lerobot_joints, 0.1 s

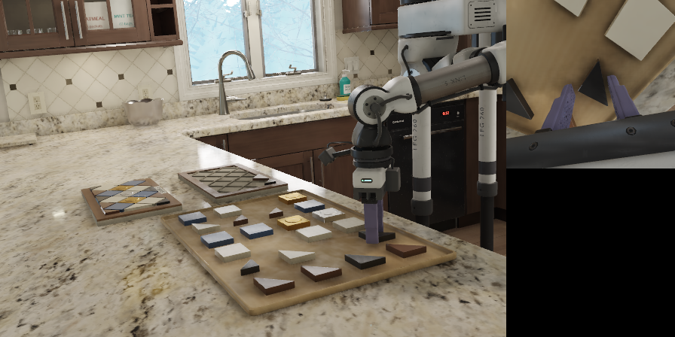R joints -90 102 98 120 83 77 22, 603 217 23, 0 0 -100, -77 -64 0, 45. Torso joints 687. Base. Camera 1201 925 348, -45 -87 -21, -88 48 -9
{"j1.pos": -89.8, "j2.pos": 101.9, "j3.pos": 98.1, "j4.pos": 119.5, "j5.pos": 83.3, "j6.pos": 77.1, "j7.pos": 21.9, "grip.pos": 41, "t1.pos": 687.2, "forward.pos": 0.0, "left.pos": 0.0, "turn_left.pos": 0.0}

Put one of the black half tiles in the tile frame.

{"j1.pos": -89.7, "j2.pos": 101.8, "j3.pos": 98.2, "j4.pos": 119.6, "j5.pos": 83.5, "j6.pos": 77.0, "j7.pos": 21.8, "grip.pos": 26, "t1.pos": 687.2, "forward.pos": -0.2, "left.pos": 0.3, "turn_left.pos": 0.0}
